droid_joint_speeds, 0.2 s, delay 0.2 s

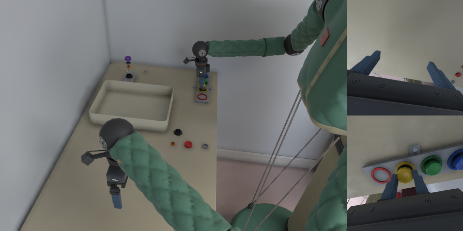R joints -11 46 -3 108 47 -98 15, 504 -527 857, -14 0 -99, 0 -100 0, 35. L joints 47 57 -54 108 68 -94 43, 716 368 1076, 0 0 -100, 0 -100 0, 110. Torso joints 916. Base. Camera 542 867 1803, 6 -75 -65, -99 -12 4

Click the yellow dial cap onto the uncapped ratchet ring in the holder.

[-0.03, 0.00, 0.00, -0.01, -0.01, 0.04, -0.01, 0.81, 0.00, 0.00, 0.00, 0.00, 0.00, 0.00, 0.00, 0.00, 0.000, 0.000, 0.000, 0.00]
